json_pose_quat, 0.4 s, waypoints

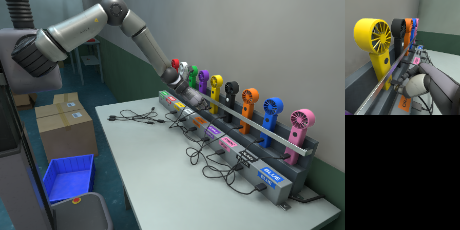R 625 -312 924, 69 1 -72, -8 -99 -9, 2, tips 13 30 104, 13 50 105, 6 38 53, -8 36 47. Base. Camera 107 -941 1269, 45 78 -43, 87 -49 1
{"arm": {"position": [0.625, -0.312, 0.924], "rotation": [0.027, -0.925, 0.056, -0.374], "gripper": 0.002, "thumb": [0.013, 0.030, 0.104], "index": [0.013, 0.050, 0.105], "middle": [0.006, 0.038, 0.053], "ring": [-0.008, 0.036, 0.047]}, "base": [0.000, 0.000, 0.000]}

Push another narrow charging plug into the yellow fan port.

{"arm": {"position": [0.628, -0.312, 0.923], "rotation": [0.027, -0.925, 0.056, -0.375], "gripper": 0.000, "thumb": [0.016, 0.043, 0.099], "index": [0.015, 0.037, 0.101]}}
